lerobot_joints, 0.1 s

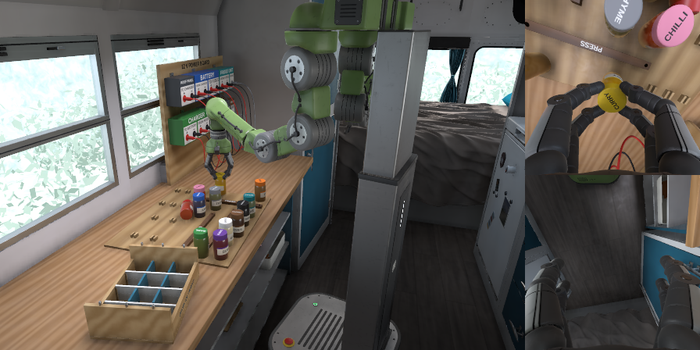R joints 80 -17 76 57 111 158 30, 151 -595 169, 0 0 -100, 100 2 0, 126, tips 18 -74 147, 18 74 147, -18 74 147, -18 -74 147. L joints -17 -6 56 59 126 140 -5, 498 67 102, 0 0 -100, 85 53 0, 19, tips 19 16 147, 18 -19 146, -18 -17 146, -18 16 146. Torso joints 709. Base. Camera -350 1139 634, 48 -79 -37, -85 -52 0
{"right_j1.pos": 80.1, "right_j2.pos": -17.1, "right_j3.pos": 76.1, "right_j4.pos": 57.3, "right_j5.pos": 111.3, "right_j6.pos": 157.9, "right_j7.pos": 29.9, "right_grip.pos": 100, "right_thumb_x.pos": 18.4, "right_thumb_y.pos": -73.9, "right_thumb_z.pos": 146.7, "right_index_x.pos": 18.4, "right_index_y.pos": 73.7, "right_index_z.pos": 146.7, "right_middle_x.pos": -18.4, "right_middle_y.pos": 73.7, "right_middle_z.pos": 146.7, "right_ring_x.pos": -18.4, "right_ring_y.pos": -73.7, "right_ring_z.pos": 146.7, "left_j1.pos": -17.2, "left_j2.pos": -5.8, "left_j3.pos": 56.2, "left_j4.pos": 58.7, "left_j5.pos": 126.3, "left_j6.pos": 140.0, "left_j7.pos": -4.6, "left_grip.pos": 15, "left_thumb_x.pos": 19.2, "left_thumb_y.pos": 16.4, "left_thumb_z.pos": 146.6, "left_index_x.pos": 18.4, "left_index_y.pos": -18.6, "left_index_z.pos": 146.0, "left_middle_x.pos": -18.4, "left_middle_y.pos": -16.9, "left_middle_z.pos": 146.2, "left_ring_x.pos": -18.4, "left_ring_y.pos": 16.1, "left_ring_z.pos": 146.0, "t1.pos": 709.3, "forward.pos": 0.0, "left.pos": 0.0, "turn_left.pos": 0.0}

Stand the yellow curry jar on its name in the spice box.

{"right_j1.pos": 80.2, "right_j2.pos": -17.2, "right_j3.pos": 76.1, "right_j4.pos": 57.3, "right_j5.pos": 111.4, "right_j6.pos": 157.9, "right_j7.pos": 29.9, "right_grip.pos": 100, "right_thumb_x.pos": 18.4, "right_thumb_y.pos": -73.8, "right_thumb_z.pos": 146.7, "right_index_x.pos": 18.4, "right_index_y.pos": 73.6, "right_index_z.pos": 146.7, "right_middle_x.pos": -18.4, "right_middle_y.pos": 73.6, "right_middle_z.pos": 146.7, "right_ring_x.pos": -18.4, "right_ring_y.pos": -73.6, "right_ring_z.pos": 146.7, "left_j1.pos": -15.0, "left_j2.pos": -9.6, "left_j3.pos": 66.4, "left_j4.pos": 56.2, "left_j5.pos": 119.8, "left_j6.pos": 148.4, "left_j7.pos": -13.3, "left_grip.pos": 3, "left_thumb_x.pos": 18.2, "left_thumb_y.pos": -1.1, "left_thumb_z.pos": 139.1, "left_index_x.pos": 18.4, "left_index_y.pos": 3.4, "left_index_z.pos": 137.1, "left_middle_x.pos": -18.4, "left_middle_y.pos": 6.0, "left_middle_z.pos": 136.3, "left_ring_x.pos": -18.4, "left_ring_y.pos": -4.9, "left_ring_z.pos": 136.5, "t1.pos": 709.5, "forward.pos": 0.0, "left.pos": 0.1, "turn_left.pos": 0.0}
